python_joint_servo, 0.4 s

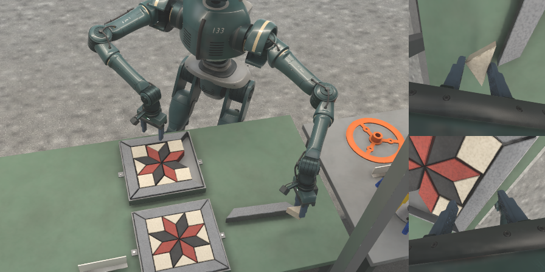R joints 90 22 -108 98 -92 72 -99, 429 -48 99, 0 1 -100, -7 -100 -1, 70. L joints 68 71 -77 64 -99 73 -59, 479 596 106, 12 11 -99, -78 -60 -16, 39. Torso joints 426. Base. Camera 1518 650 1584, -60 -26 -76, -46 89 6
right.servo_j([1.579, 0.378, -1.879, 1.717, -1.604, 1.254, -1.732])
right.gripper.move(0.070)
left.servo_j([1.194, 1.241, -1.336, 1.123, -1.723, 1.272, -1.022])
left.gripper.move(0.039)
torso.move(0.426)
base.move(0.000, 0.000, 0.000)

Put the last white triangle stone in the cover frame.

right.servo_j([1.616, 0.590, -1.903, 1.899, -1.625, 1.261, -1.759])
left.servo_j([1.202, 1.274, -1.388, 1.470, -1.755, 1.260, -0.989])
left.gripper.move(0.028)
torso.move(0.428)
